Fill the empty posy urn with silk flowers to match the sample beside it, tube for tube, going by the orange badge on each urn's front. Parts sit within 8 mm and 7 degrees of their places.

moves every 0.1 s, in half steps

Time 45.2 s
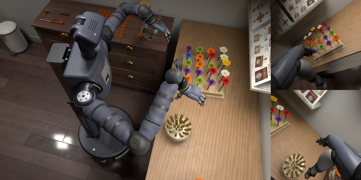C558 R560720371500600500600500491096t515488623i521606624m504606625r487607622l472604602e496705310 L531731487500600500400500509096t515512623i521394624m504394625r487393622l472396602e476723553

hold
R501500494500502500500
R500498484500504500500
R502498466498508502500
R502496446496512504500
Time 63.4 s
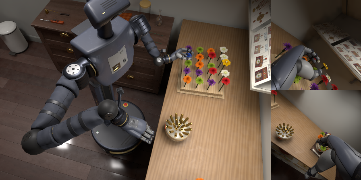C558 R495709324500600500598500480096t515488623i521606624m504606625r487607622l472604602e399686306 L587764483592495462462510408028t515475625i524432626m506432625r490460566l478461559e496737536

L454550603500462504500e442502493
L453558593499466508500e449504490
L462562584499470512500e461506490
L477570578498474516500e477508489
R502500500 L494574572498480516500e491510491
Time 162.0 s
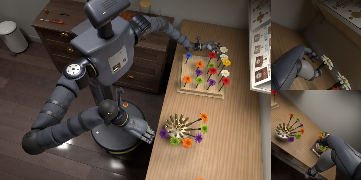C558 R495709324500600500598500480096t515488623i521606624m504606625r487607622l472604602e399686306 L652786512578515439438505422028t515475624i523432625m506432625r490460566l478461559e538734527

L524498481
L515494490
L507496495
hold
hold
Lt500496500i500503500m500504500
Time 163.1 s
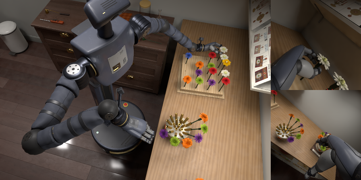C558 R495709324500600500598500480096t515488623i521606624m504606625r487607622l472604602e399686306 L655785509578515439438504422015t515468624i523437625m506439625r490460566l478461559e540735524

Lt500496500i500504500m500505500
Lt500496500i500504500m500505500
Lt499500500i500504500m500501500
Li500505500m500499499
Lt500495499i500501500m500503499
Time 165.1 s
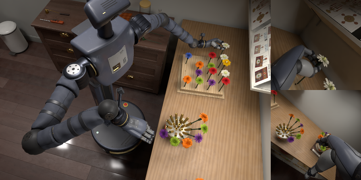C558 R495709324500600500598500480096t515488623i521606624m504606625r487607622l472604602e399686306 L656775510578515439438504422005t515464624i523443625m506444625r490459557l478458551e538726532

L474404497497500490500
L461396491498502482500
L446396478497502477500
L440402465495502475500e423522523
L441414449493504475500e423550507
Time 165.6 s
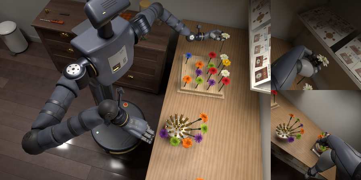C558 R495709324500600500598500480096t515488623i521606624m504606625r487607622l472604602e399686306 L646749506579504438438511422005t515463624i523443625m506445625r490457556l478458551e526717542

L445428433493506475500e450542498
L454444410494510479500e483524494
L462456393494512485500e503520490
L467466384493512489500t500490497e520520484
L467476380495512491500e533522478
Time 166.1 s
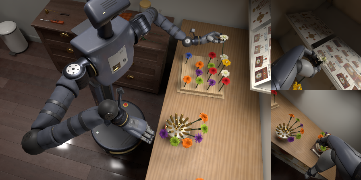C558 R495709324500600500598500480096t515488623i521606624m504606625r487607622l472604602e399686306 L632731481573486433435517426004t515463624i523443625m506445625r490457556l478458551e522725540

L468484378497512494500e539522474
L466490377496514498500e540526468
L464496377498514500500e538528466
L457504380502514502500
L446512387504514504500
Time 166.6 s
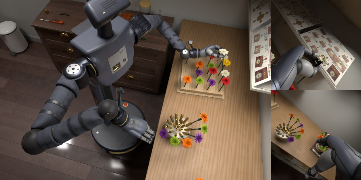C558 R495709324500600500598500480096t515488623i521606624m504606625r487607622l472604602e399686306 L622729448564483425427517434004t515463624i523443625m506445625r490457556l478458551e532733531

L436520394505516509500
L425526403509516511500
L418532410511514513500
L415536412514512516500e498536466
L418536410516514516500
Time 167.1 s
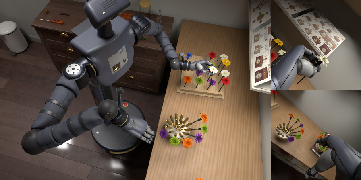C558 R495709324500600500598500480096t515488623i521606624m504606625r487607622l472604602e399686306 L604736423557493418419514443004t515463624i523443625m506445625r490457556l478458551e532744521

L426534407516514516500
L435532400516514516500
L444526391516514516500
L451520386516514516500
L457516380517514514500
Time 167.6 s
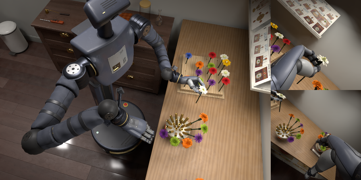C558 R495709324500600499598500480096t515488623i521606624m504606625r487607622l472604602e399686306 L586745396546514412411509455004t515463624i523443625m506445625r490457556l478458551e532757501

L459512379517514514500
L457510380519516514500
L455508384519516514500
L454508394517516512500
L455512404515514512500
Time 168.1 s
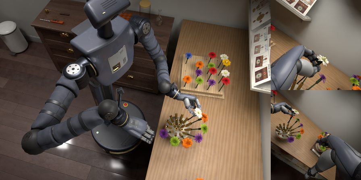C558 R495709324500600499598500480096t515488623i521606624m504606625r487607622l472604602e399686306 L574749364531533411405503468003t515463624i523443625m506445625r490457556l478458551e535763471

L460518427511512509500
L469522450509510507500
L483522476506506505500
L491520493
L496514502t501491497m500506497
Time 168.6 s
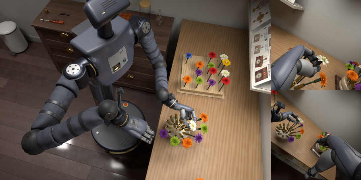C558 R495709324500600500598500480096t515488623i521606624m504606625r487607622l472604602e399686306 L566754349521542412403499476003t515463624i523443625m506445625r490457556l478458551e533764460

hold
hold
hold
L500500500500502496500
L500502500501502492500
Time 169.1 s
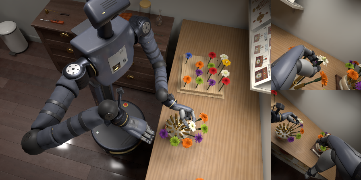C558 R495709324500600500598500480096t515488623i521606624m504606625r487607622l472604602e399686306 L565755349521542412403501477003t515463624i523444625m506446624r490457556l478458551e533764461

L502504502499502490500
L502506502499504488500
L500506502
L498504500500502496500
hold
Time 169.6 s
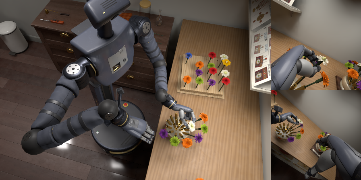C558 R495709324500600500598500480096t515488623i521606624m504606625r487607622l472604602e399686306 L565757349522540411402508479003t515463624i523444625m506446624r490457556l478458551e533764463

L500500500500500498500
hold
hold
L500500502
L500502504
L500504504498500500500
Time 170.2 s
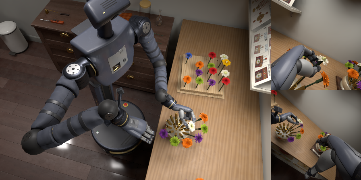C558 R495709324500600500598500480096t515488623i521606624m504606625r487607622l472604602e399686306 L565757350522540411403508479003t515463624i523444625m506446624r490457556l478458551e533764464

L500508504e505500507
L500512504
L500512504
L498510502
L498510502
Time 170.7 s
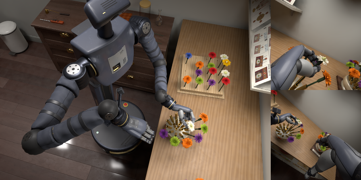C558 R495709324500600500598500480096t515488623i521606624m504606625r487607622l472604602e399686306 L565759350522539411403508479003t515463624i523444625m506446624r490457556l478458551e533764465

L498510504
L498512504
L500510504
L500510504
L500512504
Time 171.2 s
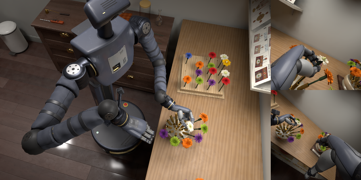C558 R495709324500600500598500480096t515488623i521606624m504606625r487607622l472604602e399686306 L565762351522539411403508479003t515463624i523444625m506446624r490457556l478458551e533765467

L498512504
L498512504
L500510504
L500510504
L500510502
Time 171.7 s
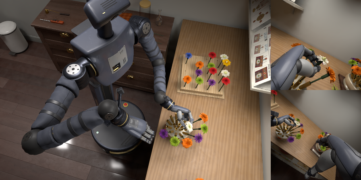C558 R495709324500600500598500480096t515488623i521606624m504606625r487607622l472604602e399686306 L564765352522539411403508479003t515463624i523444625m506446624r490457556l478458551e532765468

L498510502
hold
L500502502
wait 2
Lt500495498i500503499m500504498
Lt500499500i500501500m500501500
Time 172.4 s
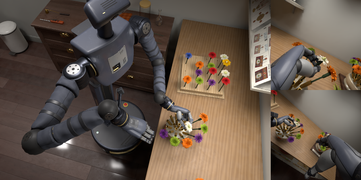C558 R495709324500600500598500480096t515488623i521606624m504606625r487607622l472604602e399686306 L564767353522539411403508479003t515463624i523444625m506446624r490457556l478458551e531765469

Lt500501500i500499500m500499500
Lt500502500i500497500m500497500
Lt500503500i500496500m500496500
Lt500505500i500494500m500493500r500501501l500500501
Lt500505500m500493500r500503503
Lr500502506l501502505
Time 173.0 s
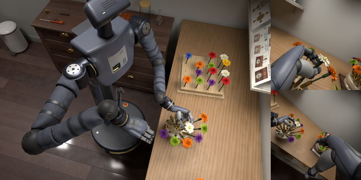C558 R495709324500600500598500480096t515488623i521606624m504606625r487607622l472604602e399686306 L564767353522539411403508479016t515469624i523437625m506438625r490458557l478458552e531765469

Lt500502500i500498500r500500505l500501503
Lr500500503
L500500502t500504500i500496500m500496500r500500502l501502503
L497500512r500500502l501501504
L495496526r500500502l501501503
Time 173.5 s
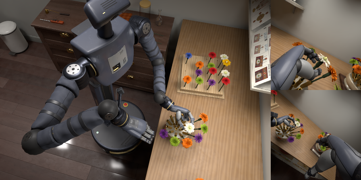C558 R495709324500600500598500480096t515488623i521606624m504606625r487607622l472604602e399686306 L564767353522539411403508479025t515473624i523433625m506433625r490459563l479461558e531765470

L491490543r500500502
L490486555m500499500r500500502l500500501
L493486560498500502500
L507484561496498504500r500501501
L530484570489496507500
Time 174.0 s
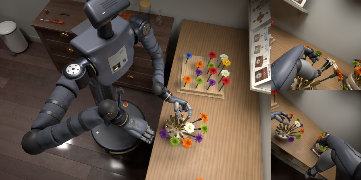C558 R495709324500600500598500480096t515488623i521606624m504606625r487607622l472604602e399686306 L562764366522539411403507479027t515474624i523432625m506432625r490459566l479461559e531764483

L551486582485492508500
L568488594479488510500
L573490605477484507500
L566492612476478501500
L553498617476472497500
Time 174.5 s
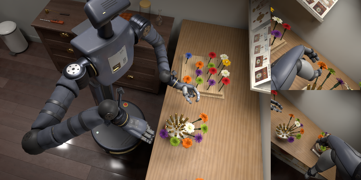C558 R495709324500600500598500480096t515488623i521606624m504606625r487607622l472604602e399686306 L579760393532523408406496466027t515474624i523432625m506432625r490460566l479461559e532755507

L541502621481466492500e456474569
L532504624485460488500e451480557
L524504624489454487500e445488542
L518508625495452487500
L512512622499450490500
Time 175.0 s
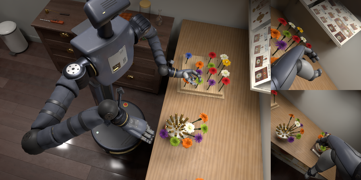C558 R495709324500600500598500480096t515488623i521606624m504606625r487607622l472604602e399686306 L589760427564508423423498436027t515474624i523432625m506432625r490460566l479461559e519749522

L507520620503448492500
L503532615505446494500
L499546611506446497500
L498564604506448501500
L497578596506448505500e461528471
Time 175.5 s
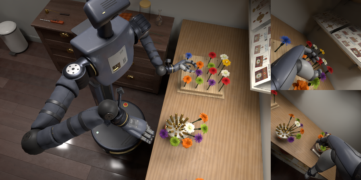C558 R495709324500600500598500480096t515488623i521606624m504606625r487607622l472604602e399686306 L591769458591507460460504409027t515474624i523432625m506432625r490460566l479461559e505751523

L500588585505450507500e472534461
L502588571505456507500
L504578553503466508500
L506562539501474506500
L505540525502482504500
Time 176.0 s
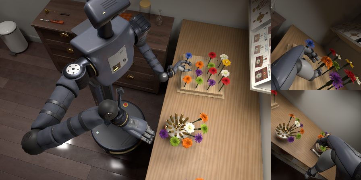C558 R495709324500600500598500480096t515488623i521606624m504606625r487607622l472604602e399686306 L592790477599513494493507400027t515474624i523432625m506432625r490460566l479461559e500759513

L502524514502490504500
L501510506
hold
hold
L512500501
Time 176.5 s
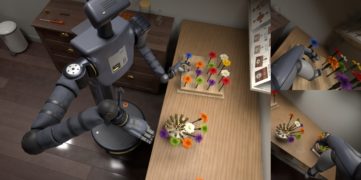C558 R495709324500600500598500480096t515488623i521606624m504606625r487607622l472604602e399686306 L592793479599514499498507400027t515474624i523432625m506432625r490460566l479461559e500760511

L528500503500498500500
L542500505
L548500503e535502494
L548500501
L544500501
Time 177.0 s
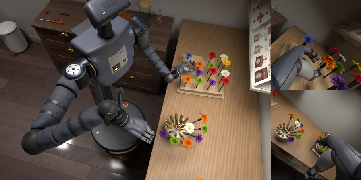C558 R495709324500600500598500480096t515488623i521606624m504606625r487607622l472604602e399686306 L601793480599514500499507400027t515474624i523432625m506432625r490460566l479461559e507761509

L530496499
L518494498
L508496499
hold
hold
Lt500496500i500503500m500504500
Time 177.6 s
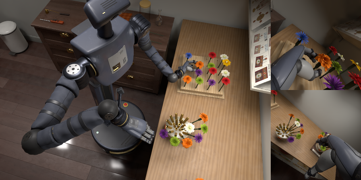C558 R495709324500600500598500480096t515488623i521606624m504606625r487607622l472604602e399686306 L607793480599515500499507400027t515474624i523432625m506432625r490460566l479461559e510761507

hold
Lt500496500i500503500
Lt500496500i500503500m500504500
Li500503500
Lt500497500i500503500m500504500
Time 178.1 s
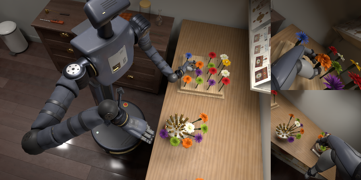C558 R495709324500600500598500480096t515488623i521606624m504606625r487607622l472604602e399686306 L607793480599515500499507400016t515468624i523437625m506437625r490460566l479461559e510761507

Lt500497500i500503500m500504500
Lt500496500i500503500
Li500504500m500504500
Lt500501500m500504500
Li500504500
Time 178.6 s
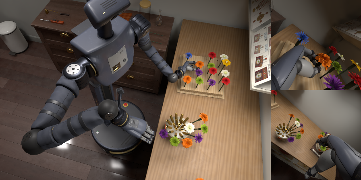C558 R495709324500600500598500480096t515488623i521606624m504606625r487607622l472604602e399686306 L607793480599514500499507400010t515467625i523441625m506442625r490460566l479461559e510761507

Li500504500m500499500
Li500504500
hold
Lt500494498i500501499m500503499
Lt501489497i499502498m500505498r500499498l500500498
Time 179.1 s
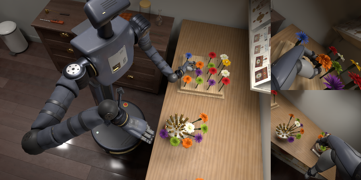C558 R495709324500600500598500480096t515488623i521606624m504606625r487607622l472604602e399686306 L607793480599514500499507400011t515469625i524444626m506442625r490460566l479461559e510761507

Lt501486496i499504498m500506498r500500497l501500497
Lt501488497i499506498r500500497
Lt500490497r500500497l501499497
Lr500500497
Lr500500497l500500498
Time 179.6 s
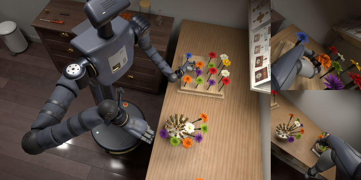C558 R495709324500600500598500480096t515488623i521606624m504606625r487607622l472604602e399686306 L607793480599514500499507400007t515466624i524444625m507444624r490460562l479460556e510761507

Lr500500497l500500498
hold
L500494500t501490497r500499497l500499498
L500484500
L500468500
